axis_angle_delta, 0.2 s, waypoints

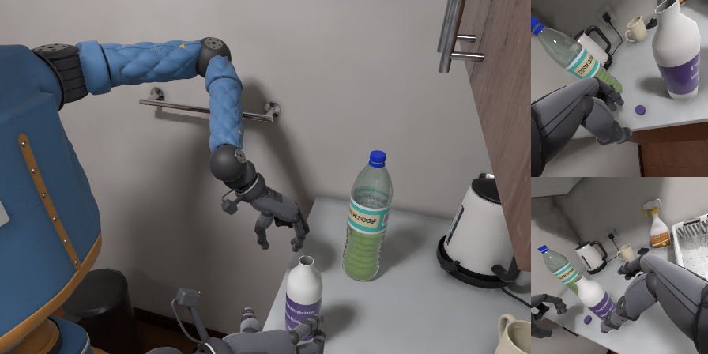R 570 34 181, -5 88 -47, 100 6 1, 95, tips 17 -9 123, 29 102 125, 6 102 125, -18 103 121. L 497 270 126, 0 0 -100, -93 -36 0, 47, tips 17 -15 123, 26 -78 124, 6 -78 124, -13 -40 66. Camera 683 -384 717, -27 81 -53, 95 32 0

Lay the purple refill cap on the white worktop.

right position: -1.5 -2.1 2.0; rotation: 0.20 0.42 0.88 0.3; gripper: 9.5; thumb: 0.0 0.0 0.0; index: 0.0 0.0 0.0; middle: 0.0 0.0 0.0; ring: 0.0 -0.1 0.0
left position: -0.7 0.0 1.0; rotation: 0.16 0.98 0.09 0.4; gripper: 4.7; thumb: 0.0 0.0 0.0; index: 0.0 0.0 0.0; middle: 0.0 -0.1 0.0; ring: 0.0 0.0 0.0
